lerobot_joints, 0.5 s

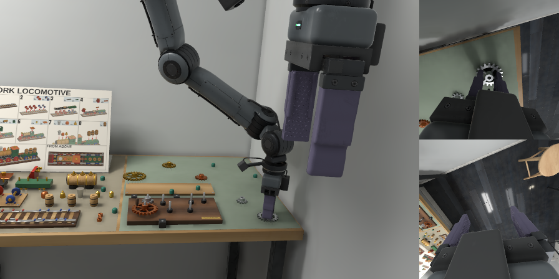R joints -6 107 -12 130 -65 2 129, 303 -437 414, 0 0 -100, 0 -100 0, 94. L joints 12 14 -23 59 -35 -60 36, 418 216 19, 0 0 -100, -29 -96 0, 27. Torso joints 768. Base. Camera 192 -791 514, 4 96 -28, 100 -2 7
{"right_j1.pos": -6.4, "right_j2.pos": 107.0, "right_j3.pos": -11.8, "right_j4.pos": 129.9, "right_j5.pos": -65.2, "right_j6.pos": 1.6, "right_j7.pos": 129.4, "right_grip.pos": 100, "left_j1.pos": 11.9, "left_j2.pos": 13.7, "left_j3.pos": -23.5, "left_j4.pos": 58.5, "left_j5.pos": -35.4, "left_j6.pos": -59.8, "left_j7.pos": 36.0, "left_grip.pos": 28, "t1.pos": 767.5, "forward.pos": 0.0, "left.pos": 0.0, "turn_left.pos": 0.0}

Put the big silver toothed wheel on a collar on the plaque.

{"right_j1.pos": -6.4, "right_j2.pos": 106.9, "right_j3.pos": -11.8, "right_j4.pos": 129.9, "right_j5.pos": -65.2, "right_j6.pos": 1.6, "right_j7.pos": 129.4, "right_grip.pos": 100, "left_j1.pos": 11.1, "left_j2.pos": 13.8, "left_j3.pos": -22.2, "left_j4.pos": 61.1, "left_j5.pos": -37.1, "left_j6.pos": -61.6, "left_j7.pos": 36.9, "left_grip.pos": 0, "t1.pos": 767.5, "forward.pos": 0.0, "left.pos": 0.0, "turn_left.pos": 0.0}
